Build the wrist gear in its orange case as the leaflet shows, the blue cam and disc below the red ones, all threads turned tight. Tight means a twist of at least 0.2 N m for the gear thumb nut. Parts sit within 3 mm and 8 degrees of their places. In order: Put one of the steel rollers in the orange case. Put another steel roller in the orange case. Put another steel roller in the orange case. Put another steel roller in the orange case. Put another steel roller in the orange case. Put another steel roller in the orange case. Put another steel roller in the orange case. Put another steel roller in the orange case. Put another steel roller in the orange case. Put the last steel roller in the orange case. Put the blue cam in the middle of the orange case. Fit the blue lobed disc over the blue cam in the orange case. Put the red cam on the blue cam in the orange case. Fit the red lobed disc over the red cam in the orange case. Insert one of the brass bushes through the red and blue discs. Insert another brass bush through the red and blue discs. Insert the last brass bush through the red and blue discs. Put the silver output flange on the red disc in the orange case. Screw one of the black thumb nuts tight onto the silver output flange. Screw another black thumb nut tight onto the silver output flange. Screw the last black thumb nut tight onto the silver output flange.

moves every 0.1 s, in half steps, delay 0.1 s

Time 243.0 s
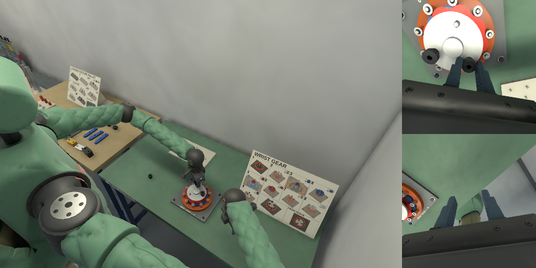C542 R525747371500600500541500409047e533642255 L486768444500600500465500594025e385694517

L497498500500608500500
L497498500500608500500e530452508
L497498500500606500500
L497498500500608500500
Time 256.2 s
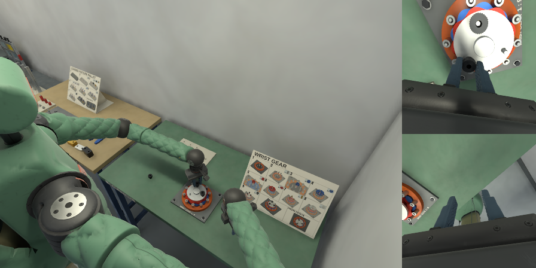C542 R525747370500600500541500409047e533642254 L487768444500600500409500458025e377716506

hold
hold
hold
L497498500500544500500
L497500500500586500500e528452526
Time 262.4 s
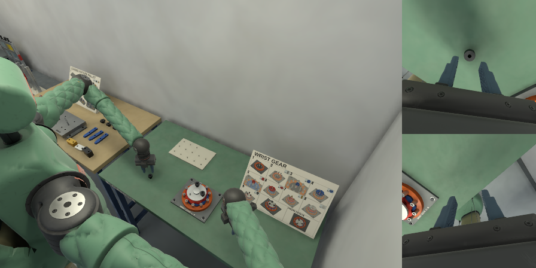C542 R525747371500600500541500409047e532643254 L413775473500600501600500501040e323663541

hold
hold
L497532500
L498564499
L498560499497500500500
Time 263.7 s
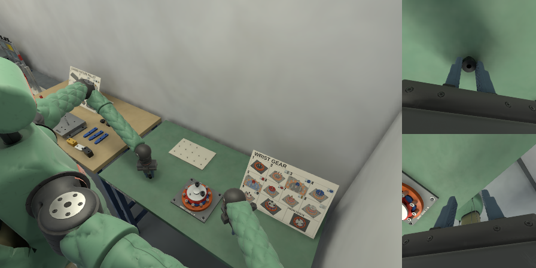C542 R525747370500600500541500409047e532643254 L413786473500600500600500501025e325669539

hold
hold
L497476500
L498456499500494500500
L510442490500472500500e509482505
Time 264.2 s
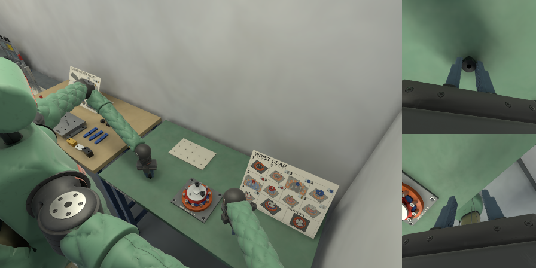C542 R525747371500600500541500409047e532643254 L413784473500600500600500501025e325669539

L522442481499448502500
L538450474500430500500
L546464467500420500500
L554474463500414500500e551540489
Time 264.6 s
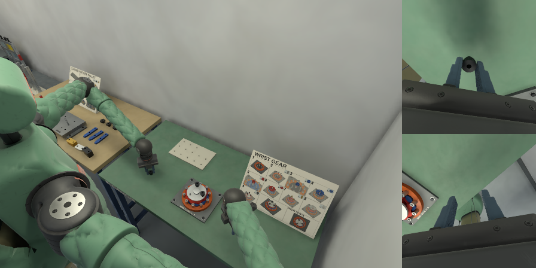C542 R525747370500600500541500409047e532643254 L418773470500600500594500533025e326668540

L555480461500414500500e557540488
L556480460500414500500e559542485
L553482460501414498500e556544483
L552482462501414498500
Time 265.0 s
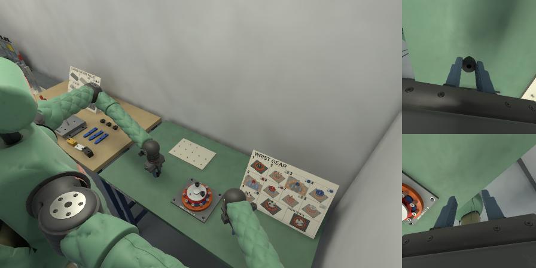C542 R525747371500600500541500409047e533643254 L430769462499600500557501582025e336676537

L555482461501412498500
L556482460500412500500
L556482460500414500500e559548472
L555482461501416498500e558544471
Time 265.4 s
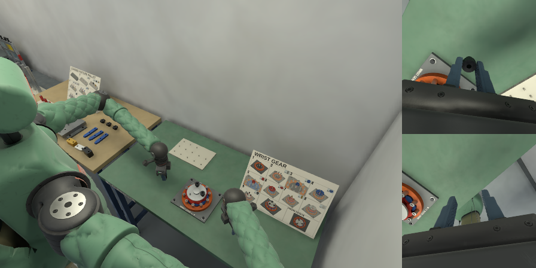C542 R525747371500600500541500409047e533642254 L442765454500600500497500600025e347687532

L555482461501414498500e556548467
L552482462501414498500e555548464
L552482462500416500500
L553480460500416500500
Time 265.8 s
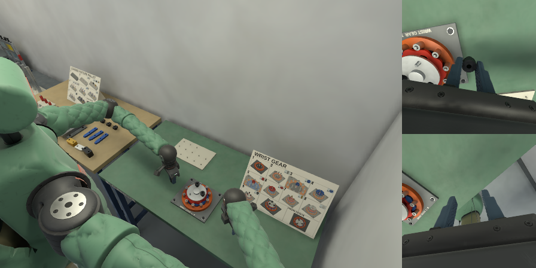C542 R525747371500600500541500409047e533643254 L454762445500600500439500579025e358696526

L555482461500414500500
L556484460501414498500
L555486461501414498500
L555492459501412498500
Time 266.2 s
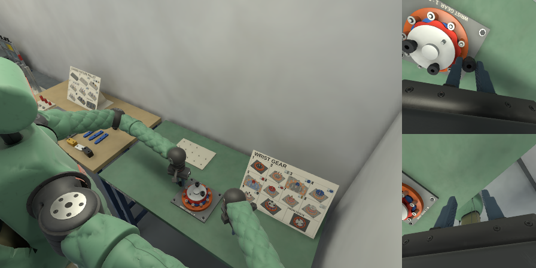C542 R525747371500600500541500409047e533643254 L466759438500600500404500530025e368707517

L550502465501420498500e548546444
L534516476501446498500
L513526490500476500500
L498520499
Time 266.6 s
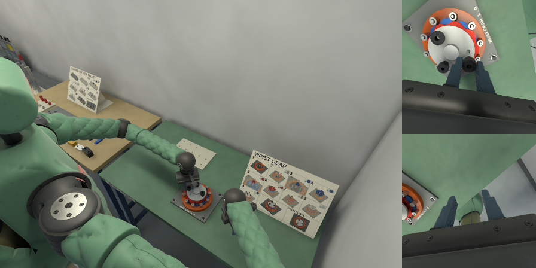C542 R525747370500600500541500409047e533643254 L477760430500600500403500476025e376717506

hold
L497498500
hold
hold
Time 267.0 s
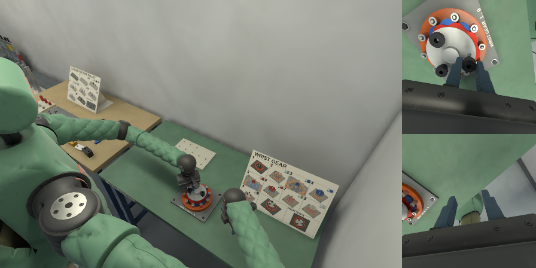C542 R525747371500600500541500409047e533643255 L477763430500600500404500473025e376718505

hold
L497500500
L497504500
L496508499
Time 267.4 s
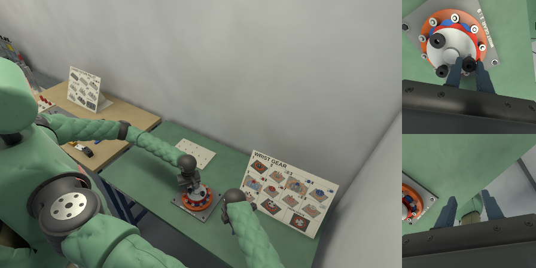C542 R525747370500600500541500409047e533643254 L477763430500600500404500473025e376718505

L496510499
L497510500
L499508502
L497508500
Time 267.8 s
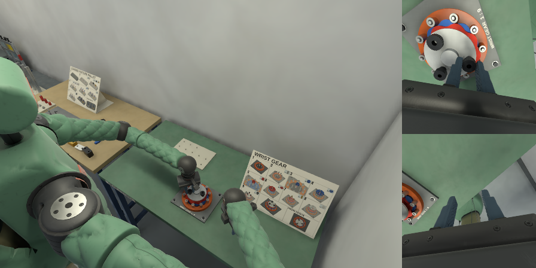C542 R525747371500600500541500409047e533643254 L477765430500600500404499473025e376719504

L497508500
L497504500501500498500
hold
hold
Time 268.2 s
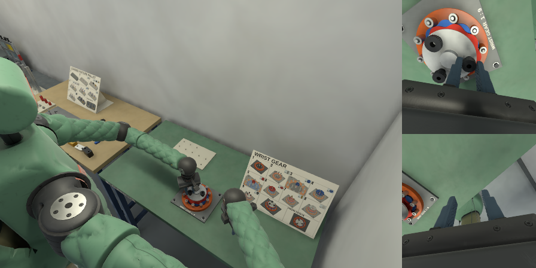C542 R525747370500600500541500409047e533643254 L477767430500600500404500473025e375720504

L497500500500546500500
L497500500500592500500
L497500500500612500500
L497498500500614500500
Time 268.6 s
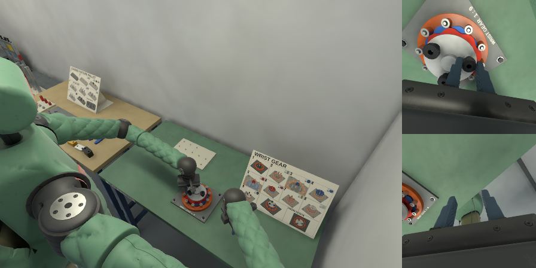C542 R525747371500600500541500409047e533643255 L477767430500600500400500504025e377715507

L497498500500614500500e538434529
L497498500501614498500
L497498500501614498500
L497498500501616498500
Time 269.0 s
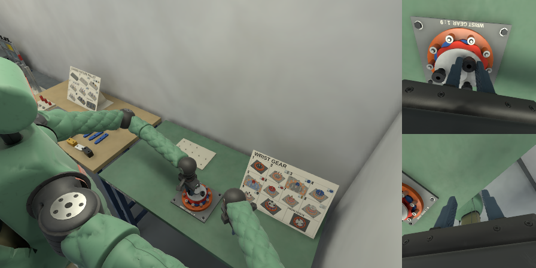C542 R525747371500600500541500409047e533643254 L477767430500600500434500576025e383702514

L497498500500616500500
L497498500500618500500
L497498500500614500500e537440511
L497498500501616498500
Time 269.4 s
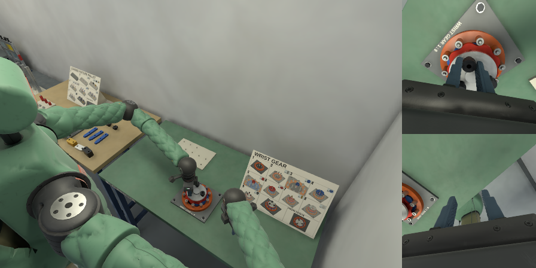C542 R525747371500600500541500409047e533643254 L477767430500600500512500599025e389690517

L496498502501614498500
L496498502500614500500
L496498502502616501500
L498498503503616500500
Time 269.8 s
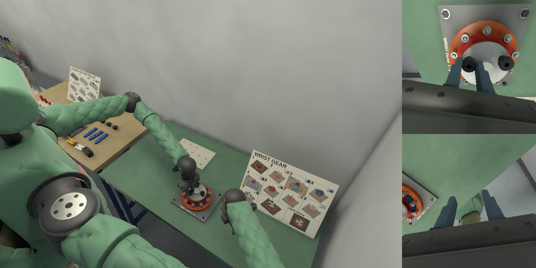C542 R525747370500600500541500409047e533643254 L477767430500600499581500559025e395679520

L498498503501616498500e536448495
L498498503500616500500
L498498503500614500500
L498498503503616500500
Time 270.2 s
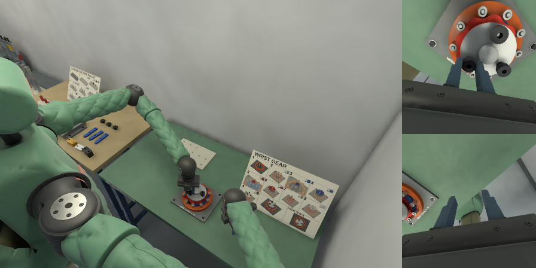C542 R525747370500600500541500409047e533643254 L477767430500600499598500480025e401668520

L498498503503616500500e537450488
L498498503500614500500
L498498503500616500500
L498498503501614498500
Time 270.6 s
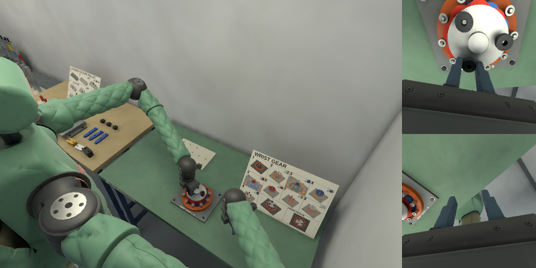C542 R525747371500600500541500409047e533642255 L477767430500600499551499414025e406658519

L498498503501614498500e537454481
L498500503503608500510
L498498503503574500509
L498498503501536498500
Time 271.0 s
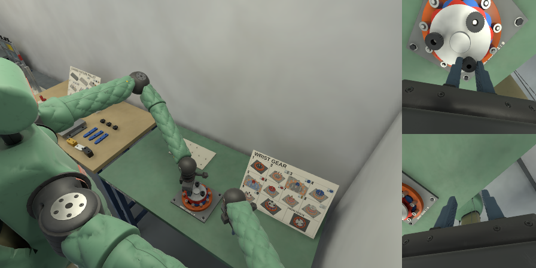C542 R525747371500600500541500409047e533643254 L477767429500600499473499404025e412648517

L496498499500514500500
hold
hold
hold
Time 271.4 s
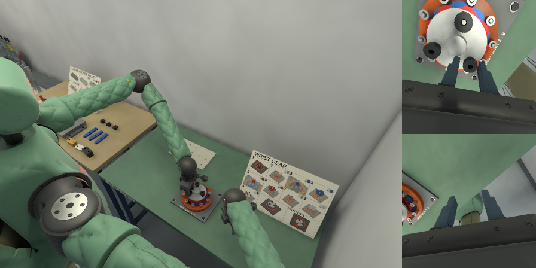C542 R525747371500600500541500409047e533643254 L477768430500600500457500410034e413646516

hold
hold
hold
hold
L497498500501454498500
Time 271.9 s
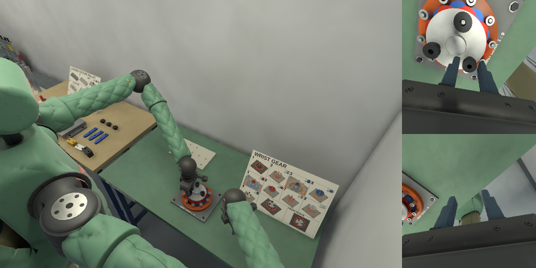C542 R525747370500600500541500409047e533643254 L477767430500600500457500410034e413646516

L497498500501408498500
L496498499500386500500
L497498500500386500500
L497498500500388500500
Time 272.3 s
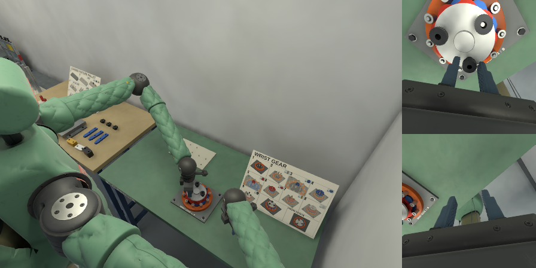C542 R525747371500600500541500409047e533643254 L477767430500600500509500400034e410652518

L497498500501386498500
L497498500501386498500e478550503
L497498498501386498500
L497498500501386498500
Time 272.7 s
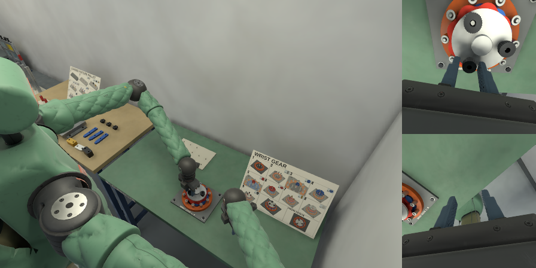C542 R525747371500600500541500409047e533643254 L477767430500600500579500439034e404662519

L497498500498386499500e478550499
L497498500498388499500
L497498498501384498500
L496498499501386498500
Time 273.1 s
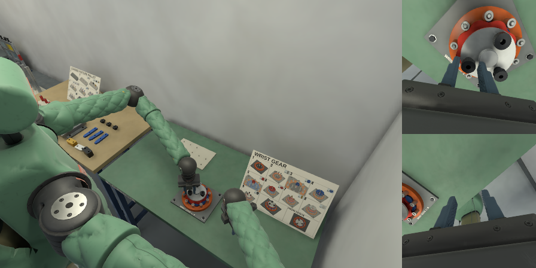C542 R525747371500600500541500409047e533643254 L477767430500600500599500516034e398672520

L497498500501386498500
L497498500500386500500
L498498499500386500500e481554485
L497498500501388498500
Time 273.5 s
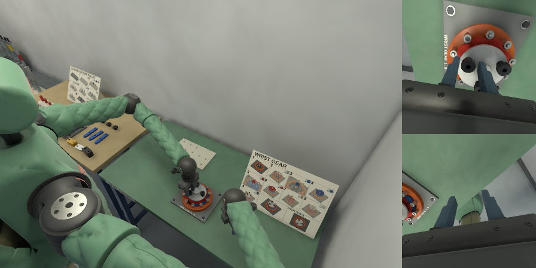C542 R525747371500600500541500409047e533643254 L477767430500600500554500584034e392684519

L497498500501386498500
L496498499500388500500
L497498500500388500500e481554478
L498498499501388498500
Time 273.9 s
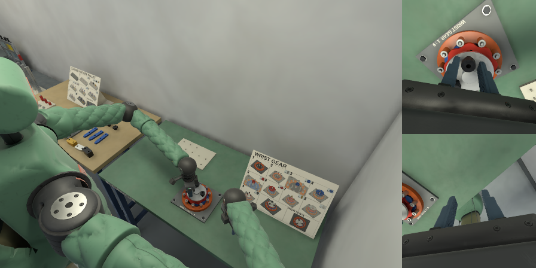C542 R525747371500600500541500409047e533642254 L477767430500600500475500597034e386696516

L498498499501386498500
L497498498500384500500
L497498500500384500500
L497498500501388498500e482556464
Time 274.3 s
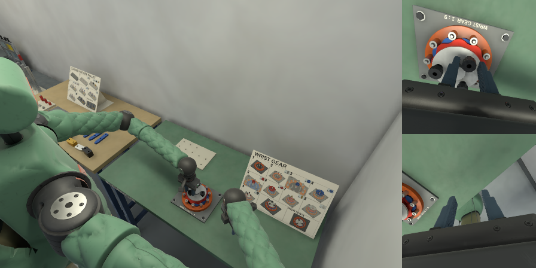C542 R525747371500600500541500409047e533642254 L477767430500600500412500547034e380708511

L497498500503396500466
L497498500500428500500
L496500499500464500500
hold
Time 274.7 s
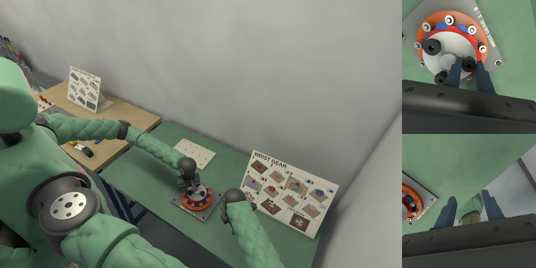C542 R525747371500600500541500409047e533642255 L477767430500600500402500479025e376718505

L497498500500498500500
hold
hold
hold
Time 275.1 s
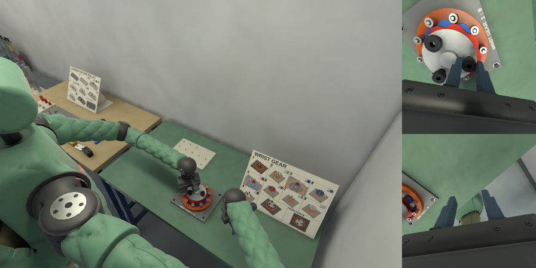C542 R525747371500600500541500409047e533642255 L477767430500600500404500473025e375719504

hold
L497500500500546500500
L497500500500592500500
L497500500500612500500
L497500500500614500500e538436532
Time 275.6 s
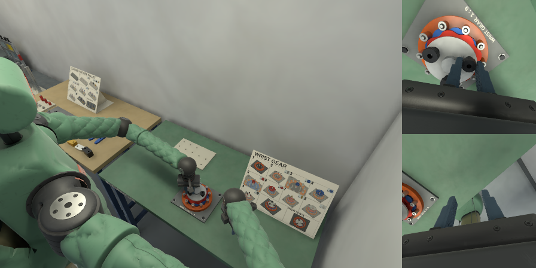C542 R525747371500600500541500409047e533642255 L477767430500600499401500515025e377715507

L497500500501614498500
L497500500501616498500
L497500500501614498500
L497500500500614500500
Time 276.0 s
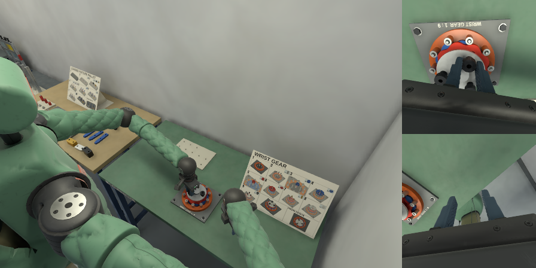C542 R525747371500600500541500409047e533643254 L477767430500600500444500583025e383702514

L497500500502614501500e539440515
L497500500500616500500
L497500500501614498500
L496500502501614498500
